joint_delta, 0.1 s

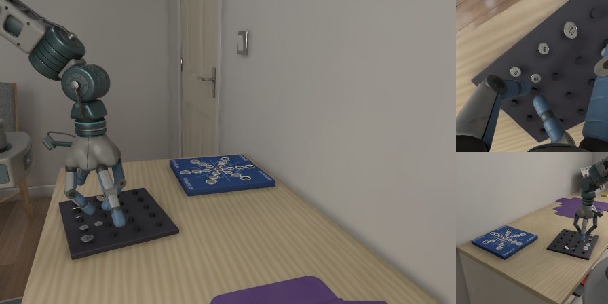R joints 108 -79 26 110 0 45 -44, 338 -341 63, 0 0 -100, 97 26 0, 13, tips 0 -16 158, 124 0 138, 0 16 157, -124 0 138. Torso joints 549. Base. Camera 321 -1077 403, 38 88 -29, 92 -39 3

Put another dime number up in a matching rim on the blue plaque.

R499497502504501494504499t500500500i500500499m500500500r500500500 B500500500
